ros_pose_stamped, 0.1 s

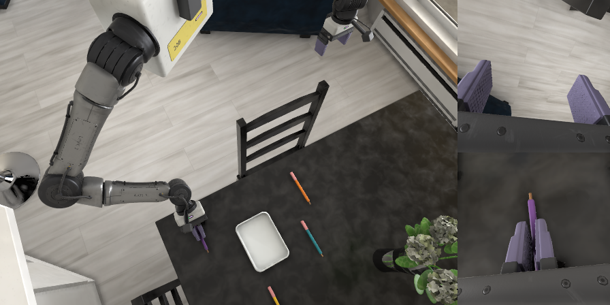R 369 -476 764, 65 -45 -61, -57 -82 0, 8. L 475 279 986, 5 -12 -99, -48 -87 8, 94. Base. Camera 490 -503 1774, -16 31 -94, 88 48 1
right_pose: {position: {x: 0.3686, y: -0.4763, z: 0.7638}, orientation: {x: 0.856, y: -0.265, z: 0.423, w: 0.132}}
right_gripper: {position: 0.0078}
left_pose: {position: {x: 0.4749, y: 0.2785, z: 0.9862}, orientation: {x: 0.967, y: -0.248, z: 0.040, w: 0.050}}
left_gripper: {position: 0.0940}
base: {forward: 0.0000, left: 0.0000, turn_left: 0.000}

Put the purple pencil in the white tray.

right_pose: {position: {x: 0.3686, y: -0.4763, z: 0.7758}, orientation: {x: 0.856, y: -0.266, z: 0.423, w: 0.132}}
right_gripper: {position: 0.0000}
left_pose: {position: {x: 0.4747, y: 0.2786, z: 0.9864}, orientation: {x: 0.967, y: -0.248, z: 0.040, w: 0.050}}
